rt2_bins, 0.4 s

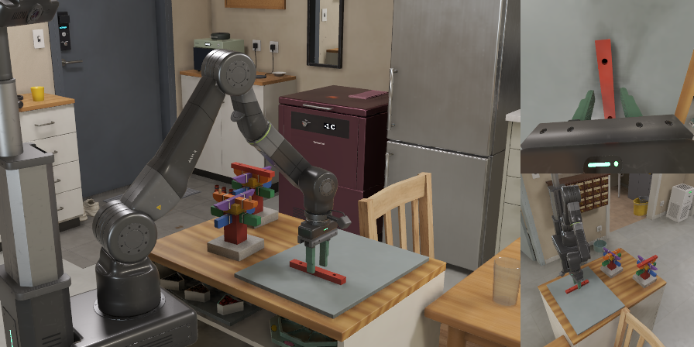R 542 -120 39, 0 0 -100, -98 -18 0, 44. Base. Camera -535 -1278 770, 58 76 -29, 79 -61 -1

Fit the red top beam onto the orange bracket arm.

0 127 128 121 128 128 128 153 128 128 128
